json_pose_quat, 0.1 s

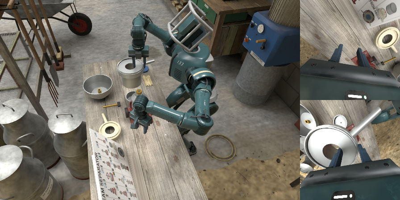R 375 52 1105, -1 1 -100, -96 27 1, 47. L 442 370 933, 2 0 -100, 64 -77 1, 44. Base. Camera 563 994 1854, -18 -65 -74, -97 25 1
{"right": {"position": [0.375, 0.052, 1.105], "rotation": [0.000, -0.605, 0.796, 0.008], "gripper": 0.047}, "left": {"position": [0.442, 0.370, 0.933], "rotation": [0.004, 0.941, 0.339, 0.007], "gripper": 0.044}, "base": [0.000, 0.000, 0.000]}

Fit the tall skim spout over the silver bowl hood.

{"right": {"position": [0.369, 0.065, 1.106], "rotation": [0.005, -0.605, 0.796, -0.001], "gripper": 0.036}}
